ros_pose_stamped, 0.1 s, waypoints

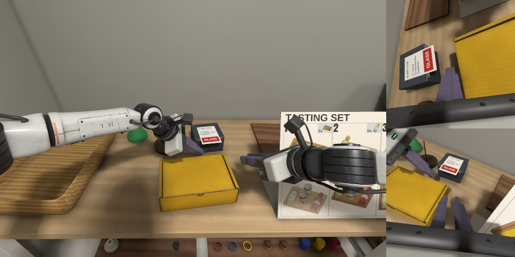R 552 -157 127, 70 35 -62, 44 -90 -1, 16. L 649 -15 67, 34 -54 -77, -94 -10 -34, 0. Base. Camera 159 1 500, 83 1 -56, 1 -100 0
right_pose: {position: {x: 0.5524, y: -0.1567, z: 0.1268}, orientation: {x: -0.876, y: -0.202, z: -0.426, w: 0.103}}
right_gripper: {position: 0.0163}
left_pose: {position: {x: 0.6487, y: -0.0151, z: 0.0669}, orientation: {x: 0.663, y: -0.667, z: 0.330, w: 0.076}}
left_gripper: {position: 0.0000}
base: {forward: 0.0000, left: 0.0000, turn_left: 0.000}

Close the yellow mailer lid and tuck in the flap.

right_pose: {position: {x: 0.5522, y: -0.1561, z: 0.1257}, orientation: {x: -0.876, y: -0.203, z: -0.425, w: 0.102}}
left_pose: {position: {x: 0.6302, y: -0.0174, z: 0.0669}, orientation: {x: 0.664, y: -0.667, z: 0.330, w: 0.074}}
left_gripper: {position: 0.0039}
